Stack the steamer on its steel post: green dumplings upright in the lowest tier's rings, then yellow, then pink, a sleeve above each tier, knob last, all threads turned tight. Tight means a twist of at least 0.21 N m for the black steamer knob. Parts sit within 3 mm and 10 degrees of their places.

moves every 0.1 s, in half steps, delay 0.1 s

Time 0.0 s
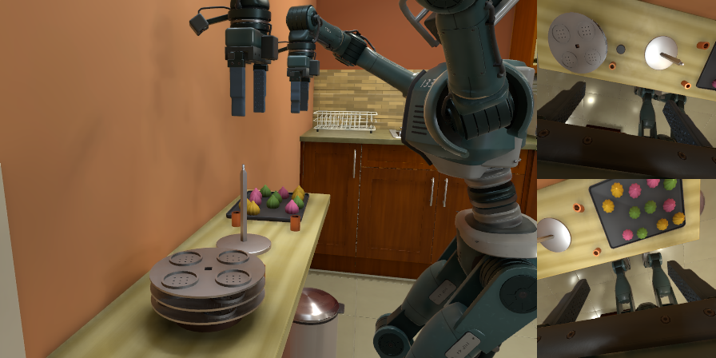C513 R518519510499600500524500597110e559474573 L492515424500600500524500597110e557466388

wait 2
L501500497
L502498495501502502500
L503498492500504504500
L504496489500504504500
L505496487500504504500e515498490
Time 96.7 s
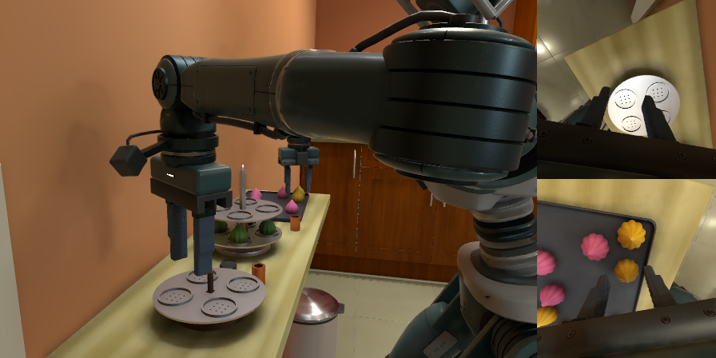C513 R520580542500600500598500522048e591510565 L477559366500600501433500574046e528506311

R500516500
R500506500
hold
hold
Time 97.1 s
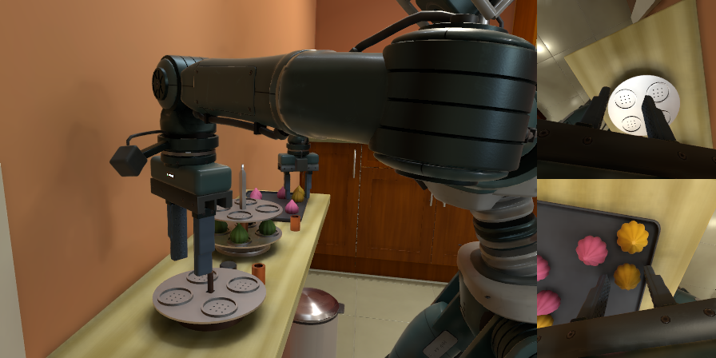C513 R520583542500600500598501522048e590511565 L477559366500600501433500574046e528506311

R500500500500502500487
hold
hold
hold
R500500500500500500494
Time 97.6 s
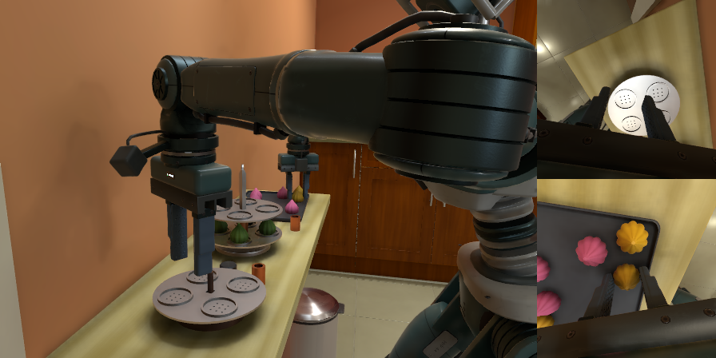C513 R520583542500600500598501521036e590511565 L477559366500600501433500574046e528506311

hold
hold
hold
R500500500500500500490
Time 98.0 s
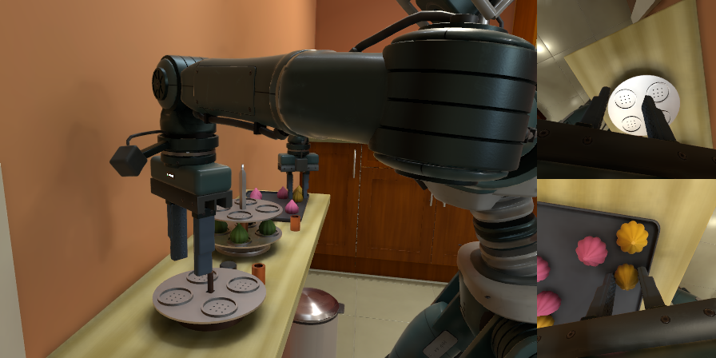C513 R520583542500600500598501521032e590511565 L477559366500600501433500574046e528506311

hold
hold
R500500500500500500504
hold
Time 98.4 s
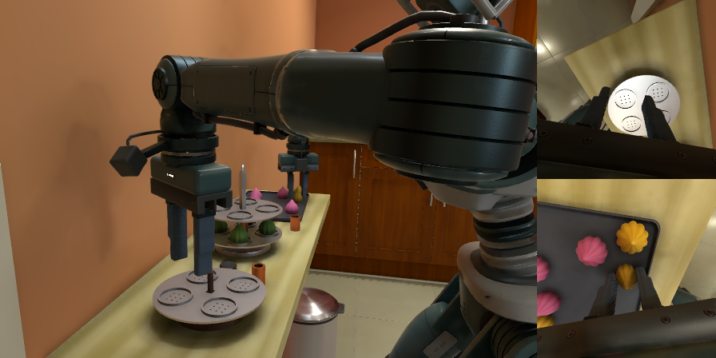C513 R520583542500600500598501521028e590511565 L477559366500600501433500574046e528506311

hold
R500492500
R502482499
R500462496500500500497
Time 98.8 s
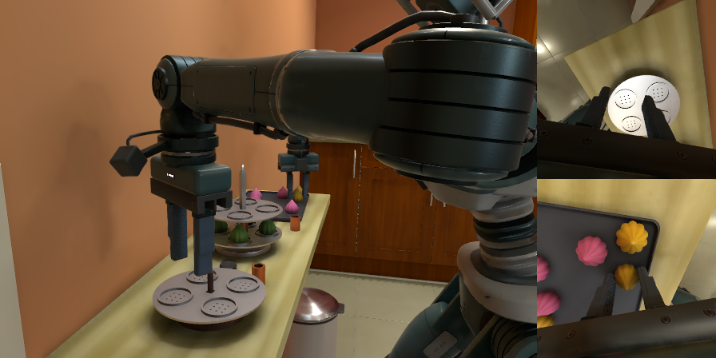C513 R520582542500600500598500521033e591511565 L477559366500600501433500574046e528506311

R495438489500498500509
R484428472500494500500
R471432450500492500500
R462444432500488500500
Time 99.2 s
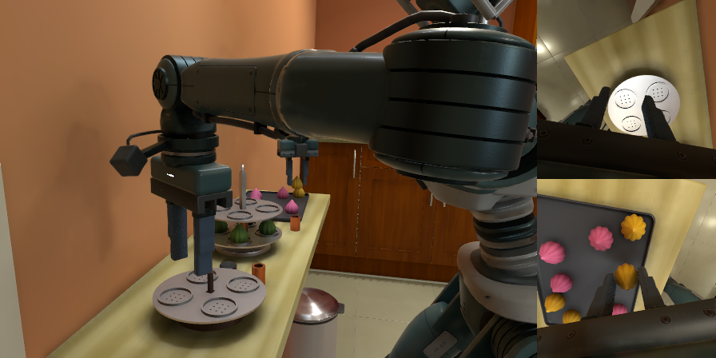C513 R519571539499600500597501523032e590509565 L477559366500600501433500574046e528506311

R457458421500482500500e427472482
R455470417499480498500e422474478
R453478414499480498500e416476470
R452482412500478500500
